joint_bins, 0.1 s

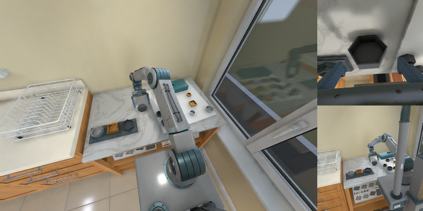R joints 0 64 21 64 -11 93 16, 568 114 73, -62 -4 -78, 6 -100 0, 107. Torso joints 549. Base. Head -15 51. Camera -3 130 735, 61 -17 -77, -26 -96 0

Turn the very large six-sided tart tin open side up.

128 129 128 129 128 126 128 235 128 128 128 128 128 128
